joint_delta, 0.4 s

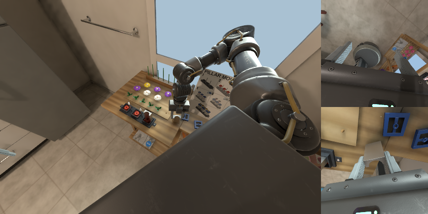R joints 95 53 -122 129 -62 -6 18, 342 -317 73, -14 10 -99, -60 -80 0, 50. L joints 120 55 -129 106 -72 12 -1, 481 440 202, 0 0 -100, 68 -74 0, 110. Torso joints 815. Base. Head -34 54. Camera 111 -41 651, 49 -33 -81, -56 -83 0

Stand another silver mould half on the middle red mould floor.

R537494518517477538542486 L500501500500500500499500
